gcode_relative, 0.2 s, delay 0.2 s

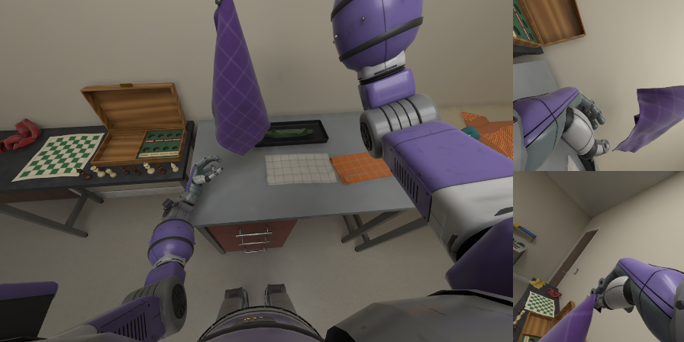R 533 14 1349, 24 63 -74, 26 70 67, 0, tips 16 48 124, 28 50 126, 7 52 126, -10 43 56. L 450 98 944, 23 -91 34, -97 -25 -1, 26, tips 15 -26 124, 24 -67 125, 6 -67 125, -10 -40 66. Base. Head -5 55. Camera 73 -6 1425, 57 -5 -82, -9 -100 0

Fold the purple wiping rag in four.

G4 P0
